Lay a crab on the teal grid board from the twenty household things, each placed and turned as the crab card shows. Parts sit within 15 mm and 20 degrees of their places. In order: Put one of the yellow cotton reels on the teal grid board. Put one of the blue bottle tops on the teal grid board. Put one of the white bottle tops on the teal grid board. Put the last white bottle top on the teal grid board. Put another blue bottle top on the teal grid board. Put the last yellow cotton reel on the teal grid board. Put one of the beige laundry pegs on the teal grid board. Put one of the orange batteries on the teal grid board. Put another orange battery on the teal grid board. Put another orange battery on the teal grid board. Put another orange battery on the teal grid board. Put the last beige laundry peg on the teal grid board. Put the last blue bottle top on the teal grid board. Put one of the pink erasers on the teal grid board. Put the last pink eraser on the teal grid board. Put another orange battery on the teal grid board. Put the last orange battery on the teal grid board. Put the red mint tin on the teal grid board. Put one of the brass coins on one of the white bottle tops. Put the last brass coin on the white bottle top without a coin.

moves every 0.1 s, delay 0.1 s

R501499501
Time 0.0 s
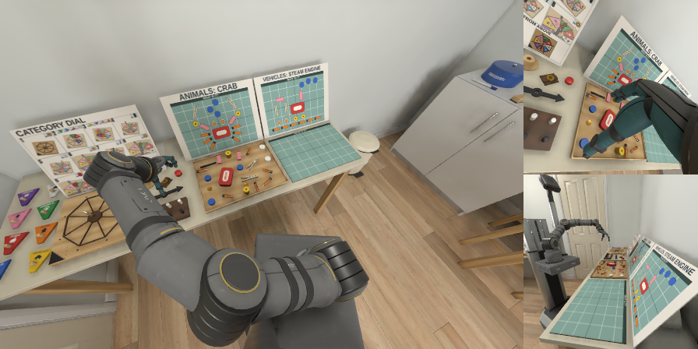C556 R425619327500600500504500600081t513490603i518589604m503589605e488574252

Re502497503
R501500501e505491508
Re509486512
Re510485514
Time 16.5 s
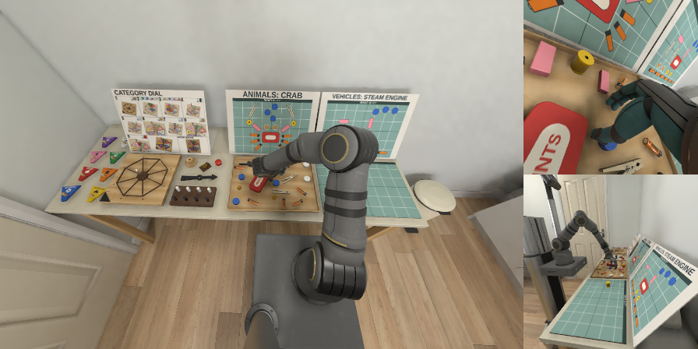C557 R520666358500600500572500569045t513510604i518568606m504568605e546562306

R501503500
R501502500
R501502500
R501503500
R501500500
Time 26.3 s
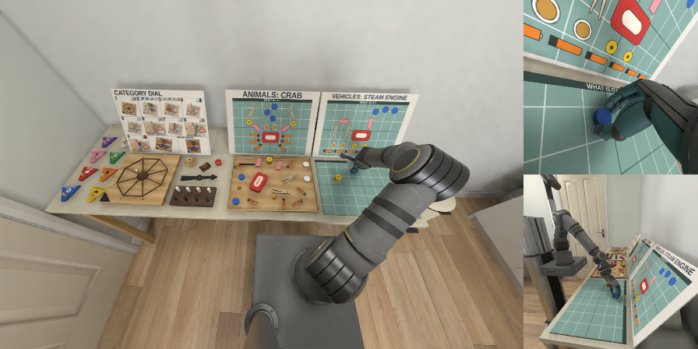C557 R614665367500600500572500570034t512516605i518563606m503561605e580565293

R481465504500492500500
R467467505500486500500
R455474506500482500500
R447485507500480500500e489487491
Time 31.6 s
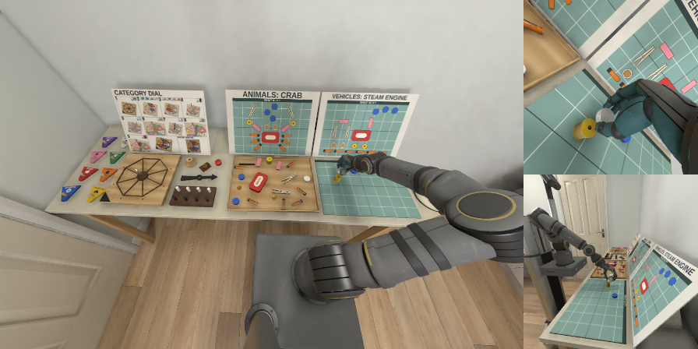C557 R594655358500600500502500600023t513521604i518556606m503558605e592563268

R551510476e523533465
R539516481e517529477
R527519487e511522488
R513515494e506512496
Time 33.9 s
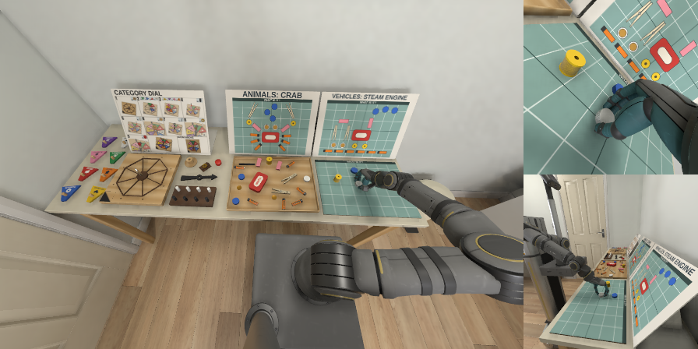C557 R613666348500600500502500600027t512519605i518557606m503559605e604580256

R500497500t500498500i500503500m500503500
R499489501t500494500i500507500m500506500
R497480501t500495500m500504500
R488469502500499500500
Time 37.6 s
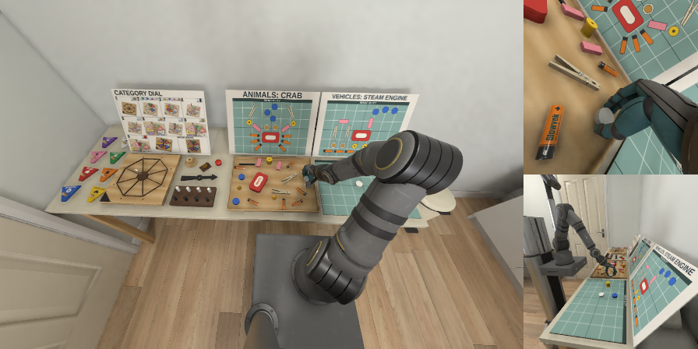C557 R555667355500600500475500597027t512519605i517558606m503559605e565553290

Rt500500499m500494499
Rt501506498i500494498m500499499
R500498500t501512498i500492498m500499499
R501491500t501514497i500492498
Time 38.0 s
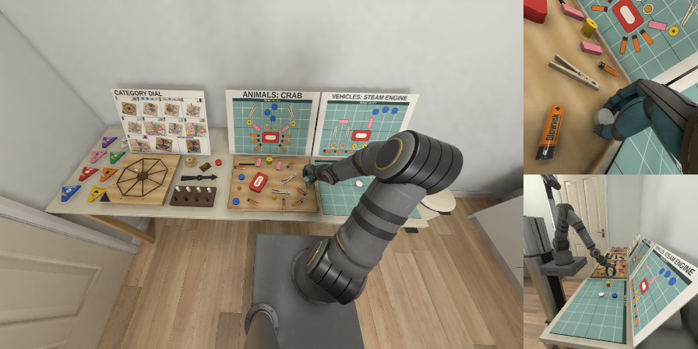C557 R555667355500600500475500597025t512518604i518556606m503556605e565553290

R504481500500502500500m500498499
R516473499500507500500i499491498m500497499
R530470497500513500500
R543476496500518500500
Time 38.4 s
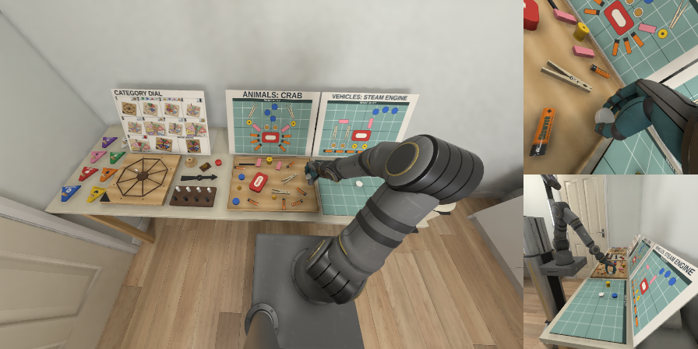C557 R558660355500600500480500598024t512520604i518556606m503557605e566551285

R551485495500522500500i500490497
R554493495500523500500m501496499
R555498495500524500500t501512498
R555499495500524500500t502514497i499490497
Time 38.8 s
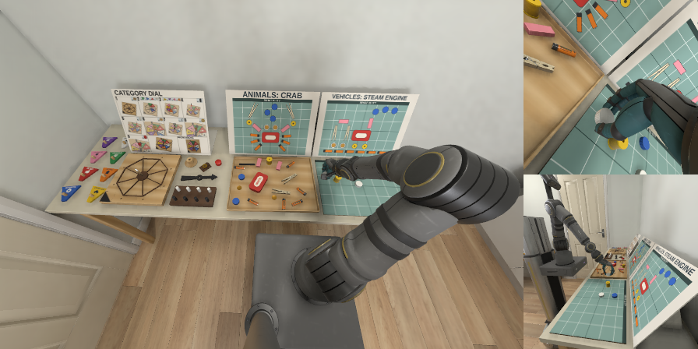C557 R576655353500600500506500600024t512520604i518555606m503557605e568549277

R555499495500524499500
R555499494500524499500t502516496i499490497
R555499494500524499500
R555499494500524500500
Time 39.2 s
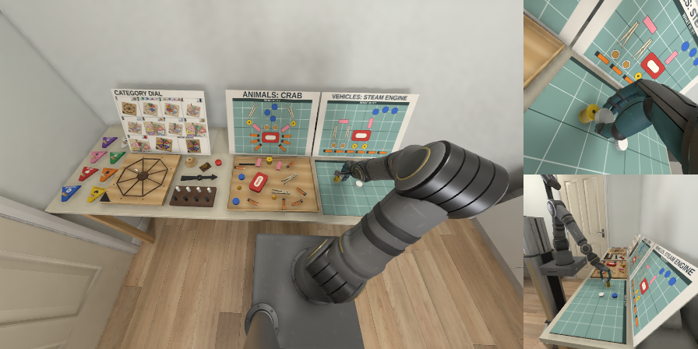C557 R595655351500600500535500594024t512520605i518555606m504557605e567549279

R555500495500523500500m500496498
R555503495500523499500
R552509495499522499500
R542515496499518499500
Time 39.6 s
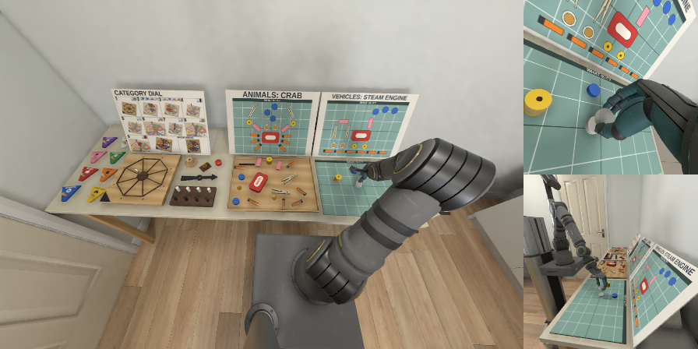C557 R615656349499600500560500580024t512520605i518555606m504557605e569551283

R531518497500513499500
R517514498500507499500
hold
hold
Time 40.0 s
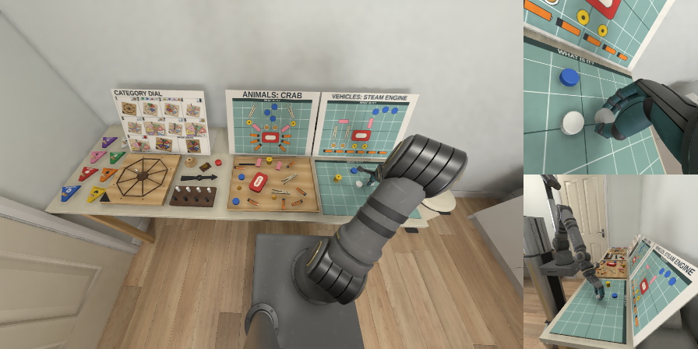C557 R625661348500600500572500570024t512520605i518555606m504557605e570556291

hold
R500507501
R501513501
R500515501
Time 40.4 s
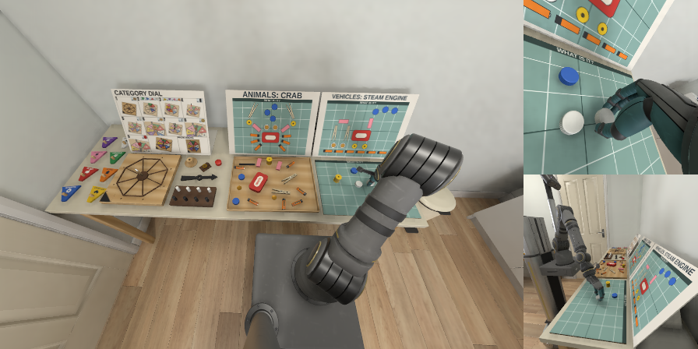C557 R625663348500600500572500570024t512520605i518555606m504557605e570557292

R500511501t503515496i499489497m500496499
R500506500
hold
hold
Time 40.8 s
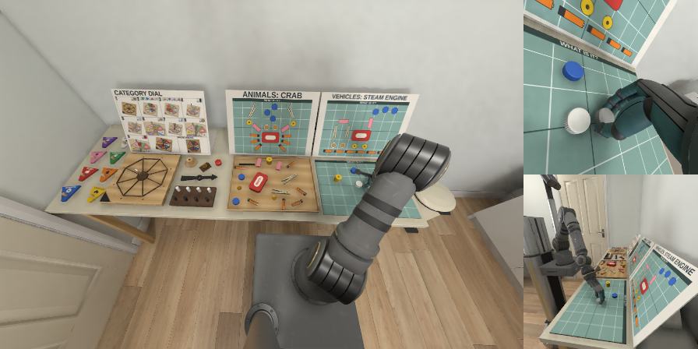C557 R625667348500600500572500570024t513520604i518555606m503557605e570559295

hold
R500500500t501508499i499494499m500498500
R500501500t499500500i500499500m500499500
Rt500499500i500501500m500501500
R500500500t500499500i500502500m500502500
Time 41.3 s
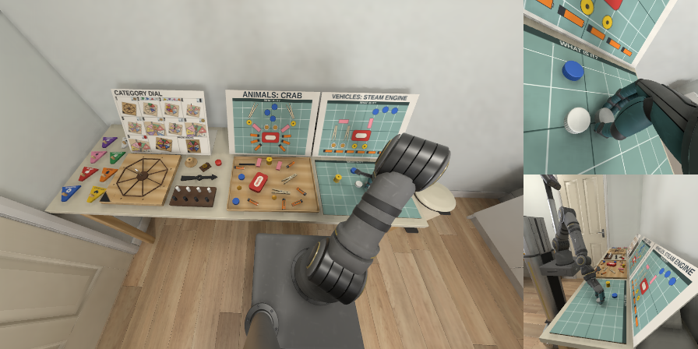C557 R625667348500600500572500570025t513519605i518556606m503557605e570560295

R500499500t500499500i500503500m500503500
R500497501t500498500i500503500m500503500
R500490501t500493500i500509499m500507500
R498481501t500495500i500507499m500505500
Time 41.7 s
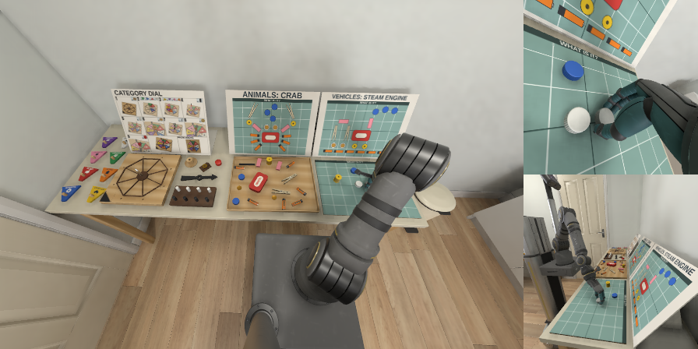C557 R625666348500600500572500570029t513517605i518559606m503560605e570559295

R491470500500497500500t500497500m500504500
R481463501500494500500
R465464503500489500500t500501500i499500500
R451471504500485501500
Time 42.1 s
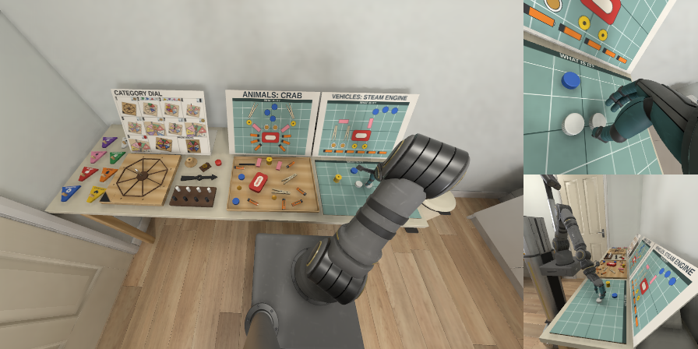C557 R622657348500600500570500572040t513513605i518566605m503565605e569554288

R441483505500482501500
R437493505500481500500
R435499505500480500500
R434501505499480501500
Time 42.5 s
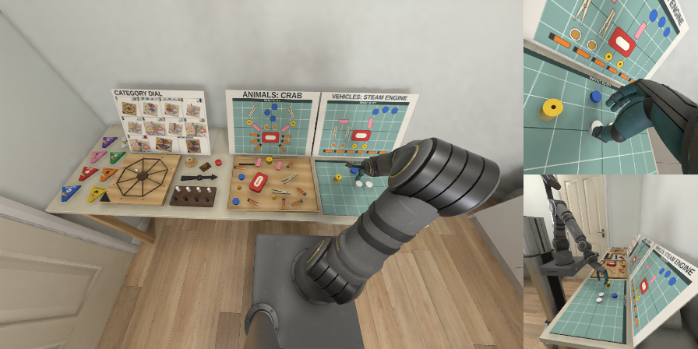C557 R604650350500600500554499584039t513514605i517565605m503565605e562547280

R435501505499480501500
R434501505500480501500
R434501505500479501500
R435501505500480501500
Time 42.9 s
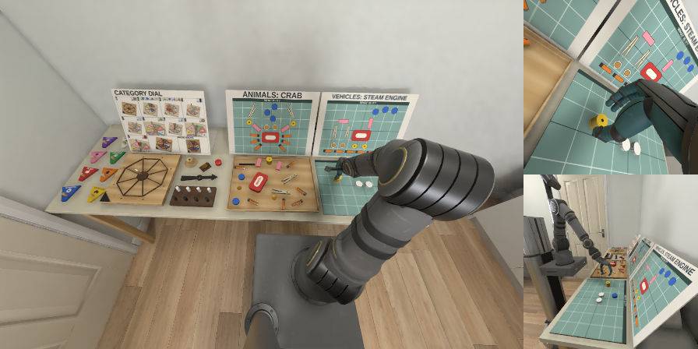C557 R580649352501600500532500595039t513514605i517565605m503565605e556544277

R435501505500480500500
R434502505500480500500
R435501505500480501500
R435501505500480501500
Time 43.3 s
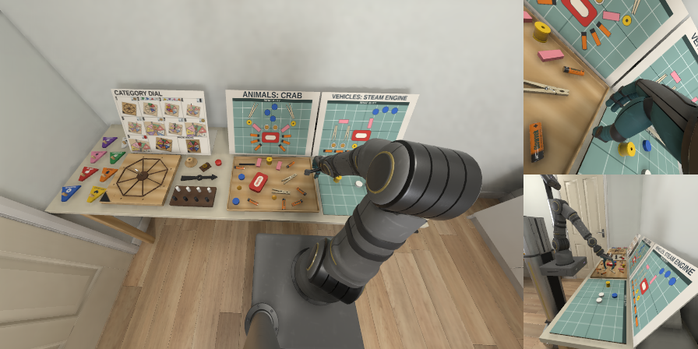C557 R557650353501600500508500600039t513514605i517565605m503565605e551543276

R436501505500480501500
R435501505500479500500
R435501505500480500500
R435500505500480501500
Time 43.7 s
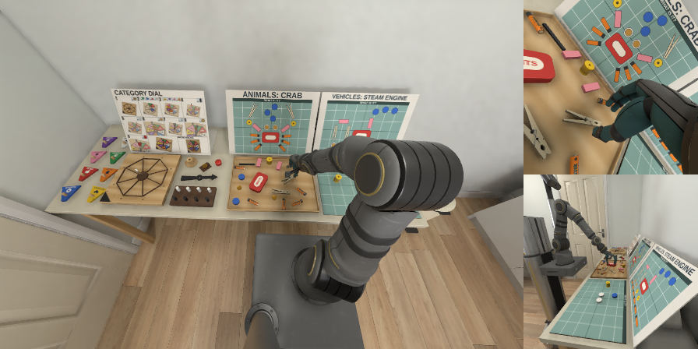C557 R534650355501600500483500599039t513514605i517565605m503565605e548544278

R435500505500480501500
R436500505500480501500
R436500505500480501500
R436501504500480501500e501515527
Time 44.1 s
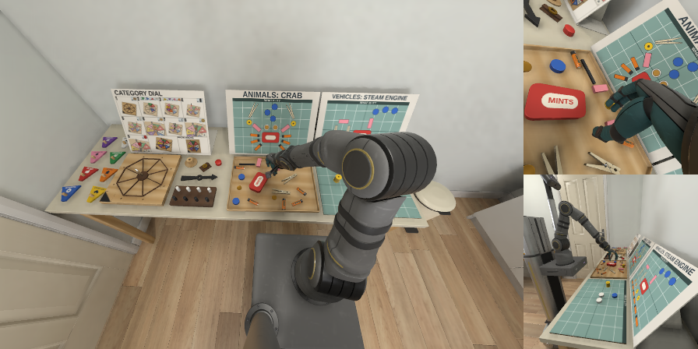C557 R511650357501600500459500591039t513514605i517565605m503565605e545546284

R437502504500480500500
R441504505500481500500
R452508504500485501500
R466512503500489501500
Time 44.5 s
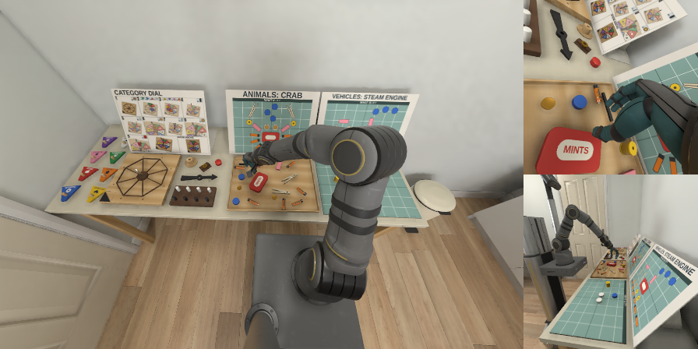C557 R489650358501600500438501579039t513514605i517565605m503565605e545552294

R482510501
hold
hold
hold
